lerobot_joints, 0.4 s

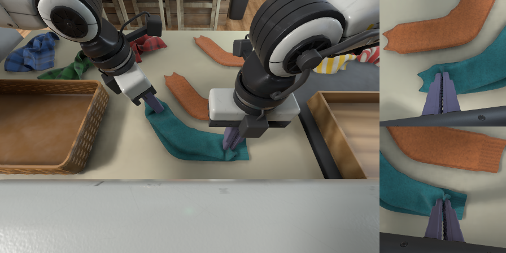R joints 119 31 -107 133 -72 73 -84, 286 -97 804, 0 0 -100, -1 -100 0, 4. L joints 115 41 -109 123 99 -64 22, 396 90 805, 14 -22 -97, -84 -54 0, 3. Torso joints 192. Base. Head 0 60. Camera 137 0 1144, 50 0 -87, 0 -100 0
{"right_j1.pos": 118.5, "right_j2.pos": 31.4, "right_j3.pos": -106.6, "right_j4.pos": 132.8, "right_j5.pos": -72.2, "right_j6.pos": 73.4, "right_j7.pos": -84.1, "right_grip.pos": 3, "left_j1.pos": 114.7, "left_j2.pos": 40.7, "left_j3.pos": -109.5, "left_j4.pos": 122.7, "left_j5.pos": 98.8, "left_j6.pos": -64.0, "left_j7.pos": 21.9, "left_grip.pos": 2, "t1.pos": 192.2, "forward.pos": 0.0, "left.pos": 0.0, "turn_left.pos": 0.0, "pan.pos": 0.0, "tilt.pos": 59.9}

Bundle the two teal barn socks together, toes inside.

{"right_j1.pos": 118.9, "right_j2.pos": 30.1, "right_j3.pos": -105.7, "right_j4.pos": 133.7, "right_j5.pos": -71.6, "right_j6.pos": 73.1, "right_j7.pos": -82.0, "right_grip.pos": 10, "left_j1.pos": 116.3, "left_j2.pos": 42.2, "left_j3.pos": -110.4, "left_j4.pos": 125.1, "left_j5.pos": 99.1, "left_j6.pos": -63.7, "left_j7.pos": 22.5, "left_grip.pos": 14, "t1.pos": 192.0, "forward.pos": -0.1, "left.pos": 0.0, "turn_left.pos": 0.0, "pan.pos": -0.1, "tilt.pos": 59.9}
